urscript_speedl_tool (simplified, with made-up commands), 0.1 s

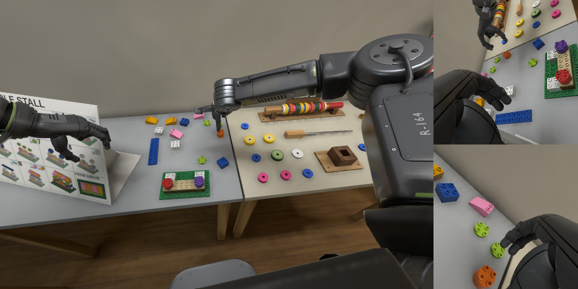R 2 428 463, -1 100 -1, -12 1 99, 56, tips 13 5 104, 20 74 105, 6 74 105, -8 34 55, -18 33 50. L -298 320 247, 0 100 0, -77 0 -64, 54, tips 12 -6 104, 20 -73 105, 6 -73 105, -8 -34 55, -18 -33 50. Base. Head -10 50. Camera 522, 0 77 64, 100 0 0

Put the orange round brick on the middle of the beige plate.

right: speedl(in_tool([-0.018, 0.014, 0.096, 0.04, -0.07, 0.07]), a=5)
right: rq_move(76)
right: set_thumb([0.000, 0.000, 0.000])
right: set_index([0.000, 0.000, 0.000])
right: set_middle([0.000, 0.000, 0.000])
right: set_ring([0.000, 0.000, 0.000])
right: set_little([0.000, 0.000, 0.000])
left: speedl(in_tool([0.000, 0.000, 0.000, 0.00, 0.00, 0.00]), a=5)
left: rq_move(84)
left: set_thumb([0.000, 0.000, 0.000])
left: set_index([0.000, 0.000, 0.000])
left: set_middle([0.000, 0.000, 0.000])
left: set_ring([0.000, 0.000, 0.000])
left: set_little([0.000, 0.000, 0.000])
set_base([0.000, 0.000, 0.00])
set_head([0.00, 0.00])
